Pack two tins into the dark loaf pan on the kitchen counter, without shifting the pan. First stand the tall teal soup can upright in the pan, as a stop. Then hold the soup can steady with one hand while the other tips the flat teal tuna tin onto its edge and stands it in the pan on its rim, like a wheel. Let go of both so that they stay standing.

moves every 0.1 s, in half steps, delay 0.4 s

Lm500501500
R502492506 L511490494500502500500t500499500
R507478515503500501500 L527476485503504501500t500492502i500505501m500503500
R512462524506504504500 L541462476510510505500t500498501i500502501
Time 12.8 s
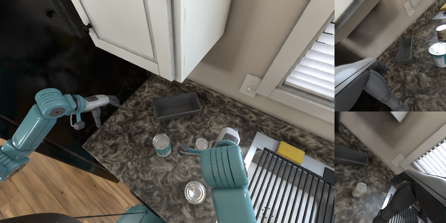C557 R527620289500600500559500581096t515488623i521606624m504606625e522600202 L423632335500600500441500419096t515512623i521394624m504394625e352617283

R515452529509506508500 L548454472515518508500t500493502i500503501m500503500
R515446533514508510500 L551452469520524508500t500501500
R517444534517510513500 L549452470522526510500i500501500
R517444534519510515500 L549454470523528512500
R517444534520510517500 L548454472521528512500
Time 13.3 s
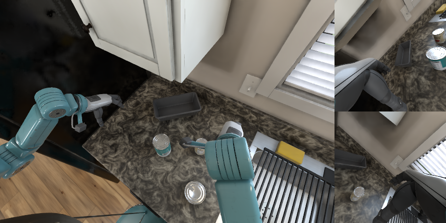C557 R529615293498600503560499580096t515488623i521606624m504606625e522598205 L429627331497600505437502423096t515508624i521397625m504397625e356616286

R519444534520512517500 L548456472521528512500
R517442534521512514500 L547456470522528510500
R517444534519512515500 L547456470522528510500
R515444535519512515500 L547454470522526510500
R517446534519512515500 L547456470521526512500
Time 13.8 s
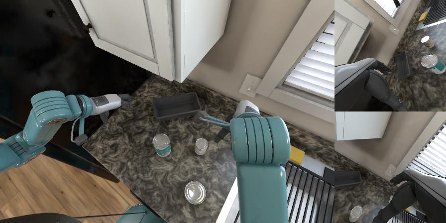C557 R533600303485597519567496574096t515488623i521606624m504606625e522592212 L442614325491596526419508442095t515508624i521398625m504398625e367612293

R517446534521512514500 L547456470521528512500
R517444534521510514500 L546456473522528510500
R515444535519510515500e506462513 L546456473522528510500
R515446533518510515500e509458510 L545456471522528510500
R518450530517512513500e502466512 L545456471520526510500
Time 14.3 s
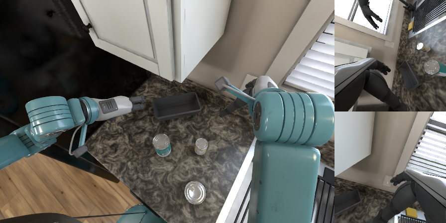C557 R537584313475589538576494565096t515488623i521606624m504606625e520585218 L455602317490588547407508465095t515508624i521398625m504398625e380606299

R514456529516508510500 L546458473518524509500
R510458526511506507500 L542460474515520508500
R509464522506504504500 L537464478512514505500
R508472518503502503500 L532468481507508502500e534468502
R504482511 L522480489e520472504
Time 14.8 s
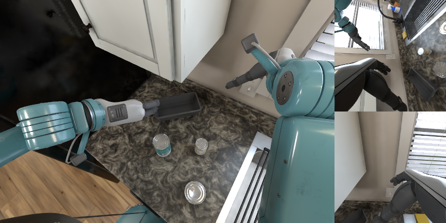C557 R541570322468578555582494556096t515488623i521606624m504606625e521576222 L467589311496576565400503491095t515508624i521398625m504398625e393597302

L509492495
hold
L498500501500500500500
R502500499
R502504499 L500502500
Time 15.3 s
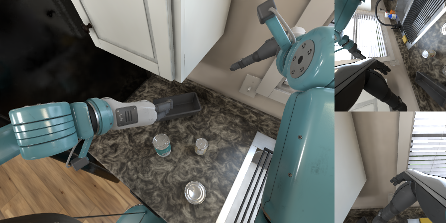C557 R543562327467574558584495554096t515488623i521606624m504606625e519568227 L476582306500571571400500500095t515508624i521398625m504398625e402588303

R503510501e499512503 L500508500e502510499
R501518502e497524505 L500518500e502522499
R500526500e497534505 L501528502e504530499
R500534500e497542505 L501534502e503538501
R500544500e497550505 L500544500e504546501
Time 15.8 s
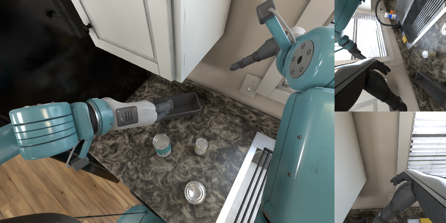C557 R543563327467574558584494554096t515488623i521606624m504606625e519568227 L475582306500571571400500500095t515508624i521398625m504398625e402588303

R501552502e499556504 L500550500e502552499
R501558502e499560503 L500556500e500554500
R500554500e499558503 L500554500e500552500
R500546500e499552504 L500548500e503548501
R500542500e501548504 L500542500e505544503
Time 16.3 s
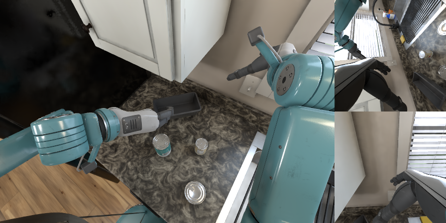C557 R543572327467574558584494554096t515488623i521606624m504606625e518577228 L475591306500571571400500500095t515508624i521398625m504398625e403597303

R500544500e501550504 L500542500e505544503
R500540500e501548504 L501540502e507544502
R501542502e502548506 L501542502e507544502
R501542502e504548505 L500542500e508544504
R500544500e504552505 L500544500e508546504
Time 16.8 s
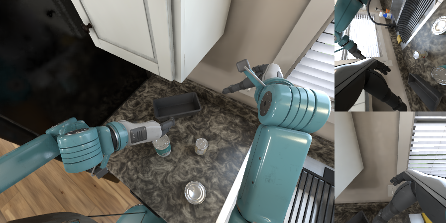C557 R543586327467574558584495554096t515488623i521606624m504606625e518592229 L475605306500571571400500500095t515508624i521398625m504398625e403611303

R500544500e504554505 L502546499e508548504
R500548500e502554506 L502546499e508548504
R500544500e502552506 L500542500e508546504
R500544500e504550505 L500542500e508546504
R500542500e504550507 L500542500e508544504
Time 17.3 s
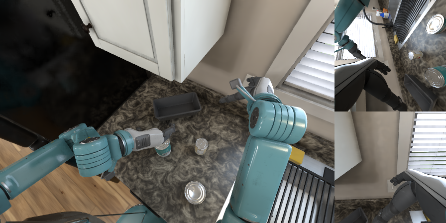C557 R543597328467574558584494554096t515488623i521606624m504606625e518605230 L476616307500571571400500500095t515508624i521398625m504398625e405623304

R500544500e504550507 L500542500e508544506
R500542500e504550507 L500542500e508546506
R500542500e504550507 L500542500e510546505
R500540500e503550510 L500542500499500503500e510546505
R500542500e502550508 L500544500e510546505
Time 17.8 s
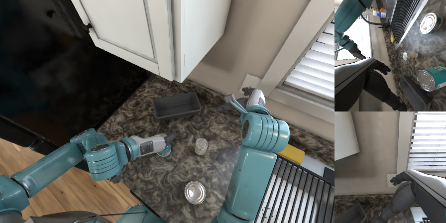C557 R543609328467574558584494554096t515488623i521606624m504606625e519619232 L476628307500571571400500500095t515508624i521398625m504398625e406635305

R500540500e504548507 L500540500500500500500e508544506
R500538500e505548509 L500538500e509542508
R500540500e505550509 L500540500e507536515
R498542501e503552510 L500542500e502526525
R498538501e504550511 L500538500e501516529
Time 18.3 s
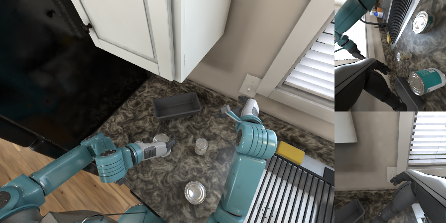C557 R543620328467574558584495554096t515488623i521606624m504606625e520633234 L476639307499571570400499500095t515508624i521398625m504398625e409648307

R500530500e504544513 L500530500e505512530
R499522498e504536511 L499522498e507510523
R499512498e501522508 L497514499500500500500e503504516
R499502498 L497504499
hold
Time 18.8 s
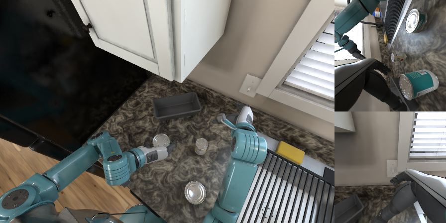C557 R543630328467574558584495554096t515488623i521606624m504606625e521647236 L476649306500571571400500500095t515508624i521398625m504398625e410656311

hold
hold
hold
R500500500 L501514508
L500530515
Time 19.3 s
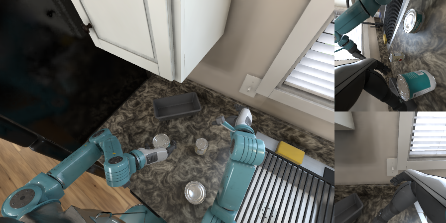C557 R543632327467574559584494554096t515488623i521606624m504606625e522651238 L475651306500571571400500500095t515508624i521398625m504398625e411657315

L500540521
L501544523
L502542520
L502536518
L500526515
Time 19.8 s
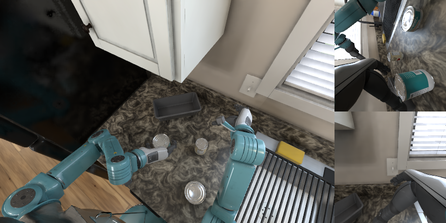C557 R543632327467574558584495554096t515488623i521606624m504606625e522651238 L475655308500571571400500500095t515508624i521398625m504398625e409659315

L499520511
hold
hold
hold
Lt500495500i500507500m500506500
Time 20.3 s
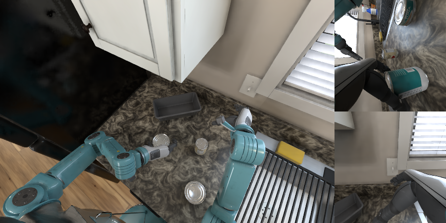C557 R543632327467574558584494554096t515488623i521606624m504606625e522651238 L476665313500571571400500500095t515508624i521398625m504398625e400664315

Lt500489500i500512500m500511500
Lt500489500i500512500m500512500
Lt500490500i500511500m500512500
Lt500495500i500501500m500505500
Lt500501500m500501500
Lt500489500i500507500m500502500
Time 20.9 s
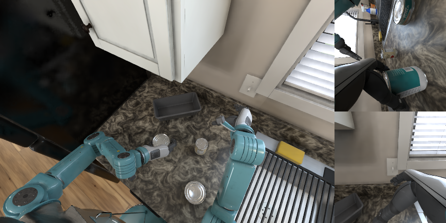C557 R543632327467574558584495554096t515488623i521606624m504606625e522651238 L476665314500571571400500500078t515500625i521408625m504406625e400664315

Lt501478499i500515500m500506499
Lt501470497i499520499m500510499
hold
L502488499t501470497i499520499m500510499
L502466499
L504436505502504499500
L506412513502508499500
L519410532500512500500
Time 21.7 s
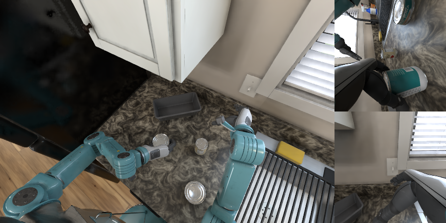C557 R543632327467574558584495554096t515488623i521606624m504606625e522651238 L475665314500571571400500500067t515495625i521412625m504413625e400664316

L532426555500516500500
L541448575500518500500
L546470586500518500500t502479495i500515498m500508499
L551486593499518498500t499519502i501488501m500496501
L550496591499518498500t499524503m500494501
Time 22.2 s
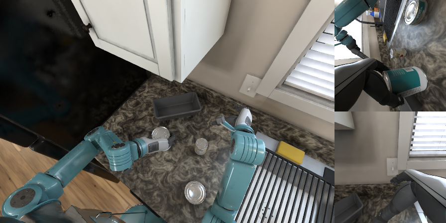C557 R543632327467574558584494554096t515488623i521606624m504606625e522651238 L478649317503571571400500505067t516495625i521412625m504413625e405655318

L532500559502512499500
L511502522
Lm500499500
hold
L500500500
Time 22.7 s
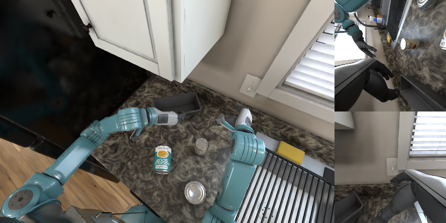C557 R543632327467574558584494554096t515488623i521606624m504606625e522651238 L490641339515571569402500521046t515481624i521421626m504419625e405648321

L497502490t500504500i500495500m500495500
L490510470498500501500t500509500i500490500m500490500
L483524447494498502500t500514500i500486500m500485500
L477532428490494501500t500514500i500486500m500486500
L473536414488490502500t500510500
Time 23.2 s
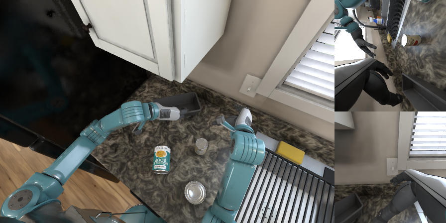C557 R543632327467574558584495554096t515488623i521606624m504606625e522651238 L492641342516570569403500523058t515490625i521417626m504417625e405647321

L470536407486490502500
L470538405484490503500
L470540407484490503500
L470540407484490503500e519520481
L470538407484490503500e513498494
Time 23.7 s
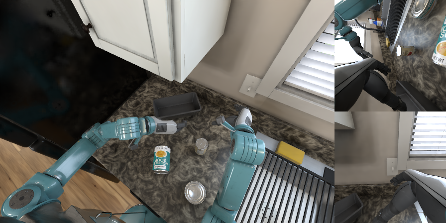C557 R543632327467574558584495554096t515488623i521606624m504606625e522651238 L487647327513574565402500520093t515507625i521398626m504400625e404653320

L472536412484490503500e512480505
L476530424489492504500e513474506
L480526437490496503500e514476504
L484520450e512478505
L490514468e508482504
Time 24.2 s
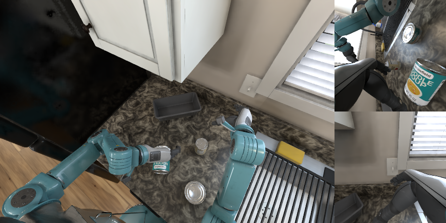C557 R543632327467574558584495554096t515488623i521606624m504606625e522651238 L479658301507583556401501511094t515508624i521399626m504399625e408658316

L496506487498498501500e504490501
hold
L500500500
hold
L501506502
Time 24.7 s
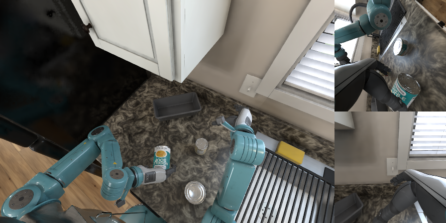C557 R543632327467574558584495554096t515488623i521606624m504606625e522651238 L474664286503586550400500507094t515508624i521399626m504399625e411653317

L500520506e481492512
L502534512e472492517
L500542515500502500500e468506512
L500542515
L500538513
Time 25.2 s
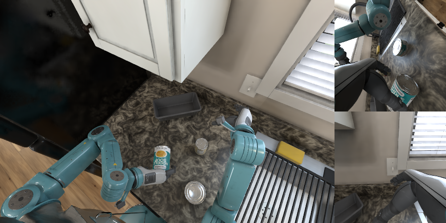C557 R543632327467574558584495554096t515488623i521606624m504606625e522651238 L474665285503587550400500506094t515508624i521399626m504399625e411652317

L501532510
L501524508
L502516506
hold
hold
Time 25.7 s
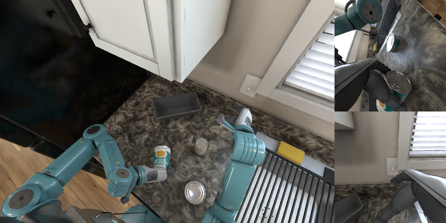C557 R543632327467574558584495554096t515488623i521606624m504606625e522651238 L474675289503587550400500507094t515508624i521399626m504399625e404654319

hold
Lt500494500i500502500m500505500
Lt500489500i500508500m500511500
Lt500488500i500508499m500512500
Lt500489500i500506499m500512500
Lt500501500i500507499m500512500
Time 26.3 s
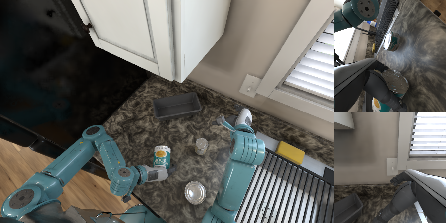C557 R543632327467574558584495554096t515488623i521606624m504606625e522651238 L474678290503587550400500507094t515508624i521399626m504399625e402656319

L500500500t500502500i500511500m500499500
Li500511500m500498500
Lt499493501i500499500m500501500
Lt500480500i499504500m500507499
Lt501470499i499511500m500511499
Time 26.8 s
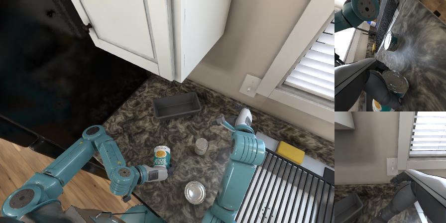C557 R543632327467574558584495554096t515488623i521606624m504606625e522651238 L474678290503587550400500507072t516499624i521412626m504413626e402656319

Lt501469498i499517499m500511499
Lt501471497i500518498m501512498
hold
hold
Li499517499
L500488500
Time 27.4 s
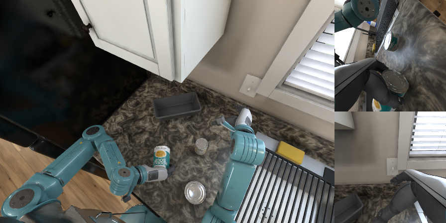C557 R543632327467574558584495554096t515488623i521606624m504606625e522651238 L474678290503587550400500507068t516496625i521413626m504412625e402656319

L500464500499500498500
L501438504494498496500
L504420513487492494500
L507412523480486490500
L510420530475484487500
L512434536472484484500
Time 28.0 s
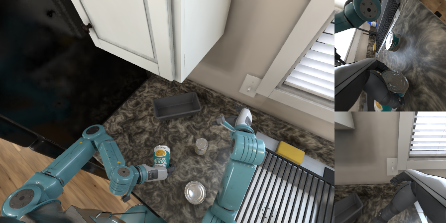C557 R543632327467574558584495554096t515488623i521606624m504606625e522651238 L474675290504587549400500507068t516496625i521413625m504412625e402655320

L513440540472482484500
L515446546472482484500
L518452549472482484500
L520460555472482484500e483498505
L521468558472482484500e485500505
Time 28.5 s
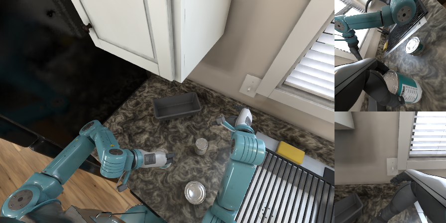C557 R543632327467574558584495554096t515488623i521606624m504606625e522651238 L476656295508594532401510494067t517496625i521413625m504413625e402649322

L522474562472482484500
L524480562472482484500
L522484562472482484500
L522490562472482484500
L523492564472482484500
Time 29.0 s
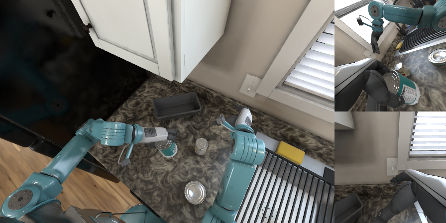C557 R543632327467574558584495554096t515488623i521606624m504606625e522651238 L481645308519598508406520474067t517496625i521414626m504413625e398648323

L525496564472484484500
L523496564472484484500
L523498564472482484500
L523500564472480484500
L522502562472482484500
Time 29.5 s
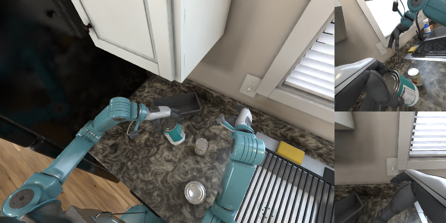C557 R543632327467574558584494554096t515488623i521606624m504606625e522651238 L488641324533593486415523453067t516496624i521414626m504413625e397651323

L522500562472482484500
L522500562472482484500
L524500562472482484500
L524500562472482484500
L524500562472482484500
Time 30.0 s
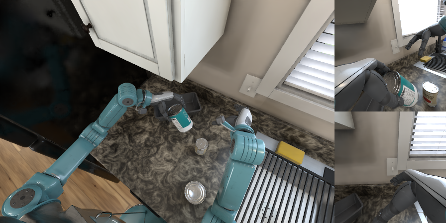C557 R543632327467574558584495554096t515488623i521606624m504606625e522651238 L495641341549582469427519435067t515496624i521414626m504413625e400653321

L525500564472482484500
L525500565474484485500
L527502565479486488500
L524508555485490492500t505472498
L516518537492494496500
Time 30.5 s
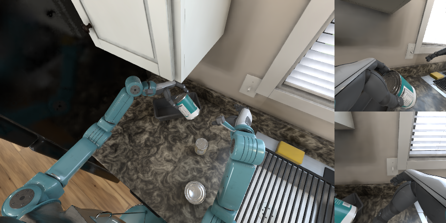C557 R543632327467574558584495554096t515488623i521606624m504606625e522651238 L502642357565564459440509420067t514496624i521414626m504413625e406651320

L508520518
Lm500511500
hold
hold
hold
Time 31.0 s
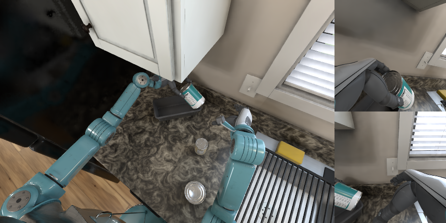C557 R543632327467574558584495554096t515488623i521606624m504606625e522651238 L508644372575550456449499414067t514496624i521414626m504413625e415640318

L498498501
Lt505471498
L497494499504496505500
L499490498509494514500
L499490498511490522500
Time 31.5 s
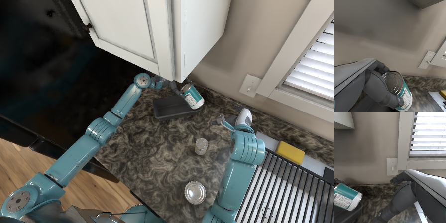C557 R543632327467574558584495554096t515488623i521606624m504606625e522651238 L509645373575550457450500414067t514496624i521414626m504413625e416639318

L499488496515488527500
L499488496518488530500
L501488496519488532500
L500490494517486532500
L500492494517486532500
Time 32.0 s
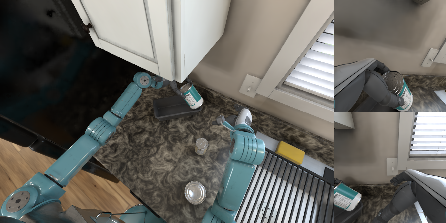C557 R543632327467574558584495554096t515488623i521606624m504606625e522651238 L508645373571559463454500411067t516496625i521414626m504413626e416639318

L499494496515488529500
L499498496515490527500
L499498498513492521500
L499498498509494516500t501472497m500510498
L499498498
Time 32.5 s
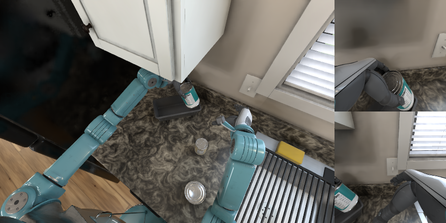C557 R543632327467574558584495554096t515488623i521606624m504606625e522651238 L508644373554582482465502406067t517496625i521414626m504413626e419632317

L499496498
hold
L499498498500500500500
L499500498501500502500
L501514497504504505500
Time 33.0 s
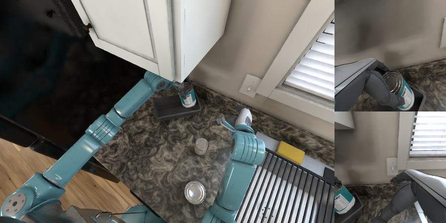C557 R543632327467574558584495554096t515488623i521606624m504606625e522651238 L507644373539592493471506405067t517496625i521414626m503413625e423627315

L505532496506506511500
L507542496505508515500
L507542496506510519500
L505538496505508517500
L503534497505508515500t500472497m501510499
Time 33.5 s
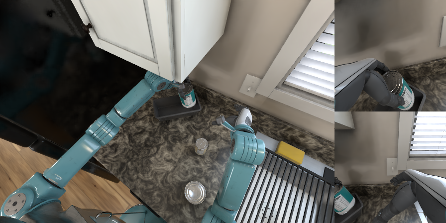C557 R543632327467574558584495554096t515488623i521606624m504606625e522651238 L507646373538592494469506405067t517496625i521414626m503413625e424628314

L503530497504506511500
L502524499505504509500
L500520500
L500514500
L500508500e499496503
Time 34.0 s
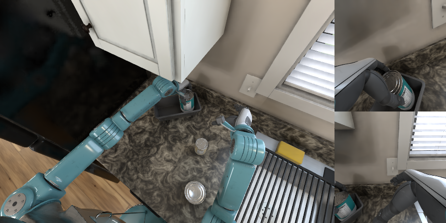C557 R543632327467574558584495554096t515488623i521606624m504606625e522651238 L508657372523597496461505408067t516496625i521414626m503413625e429627310

Le499494503
hold
hold
L500498500
hold
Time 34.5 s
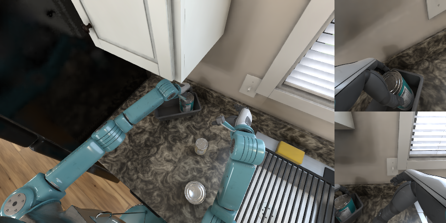C557 R543632327467574558584495554096t515488623i521606624m504606625e522651238 L509662372519598498459506409067t515495625i521414626m504413626e430627309

hold
hold
hold
hold
hold
